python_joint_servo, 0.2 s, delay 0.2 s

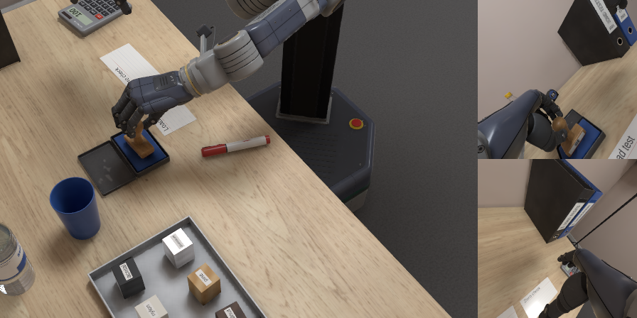R joints -19 71 42 96 -89 -110 38, 440 -384 195, 13 7 -99, -28 -96 -10, 96, tips 15 -12 123, 21 106 124, 4 106 125, -13 107 122, -28 104 102. L joints -38 70 25 27 26 -49 -58, 629 -278 86, 19 -41 -89, -34 83 -45, 23, tips 15 -26 124, 21 -62 125, 4 -65 125, -12 -58 122, -28 -60 109. Torso joints 578. Camera 1320 54 952, -59 -12 -80, -18 98 -1
right.servo_j([-0.339, 1.243, 0.736, 1.674, -1.551, -1.920, 0.665])
right.gripper.move(0.096)
right.move_thumb(0.015, -0.012, 0.123)
right.move_index(0.021, 0.106, 0.124)
right.move_middle(0.004, 0.106, 0.125)
right.move_ring(-0.013, 0.107, 0.122)
right.move_little(-0.028, 0.104, 0.102)
left.servo_j([-0.661, 1.221, 0.429, 0.477, 0.447, -0.864, -1.009])
left.gripper.move(0.023)
left.move_thumb(0.015, -0.026, 0.124)
left.move_index(0.021, -0.062, 0.125)
left.move_middle(0.004, -0.065, 0.125)
left.move_ring(-0.012, -0.058, 0.122)
left.move_little(-0.028, -0.060, 0.109)
torso.move(0.578)

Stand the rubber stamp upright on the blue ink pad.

left.servo_j([-0.660, 1.218, 0.431, 0.469, 0.452, -0.856, -1.019])
left.gripper.move(0.008)
left.move_thumb(0.016, -0.039, 0.121)
left.move_index(0.021, -0.054, 0.123)
left.move_middle(0.004, -0.060, 0.123)
left.move_ring(-0.012, -0.059, 0.122)
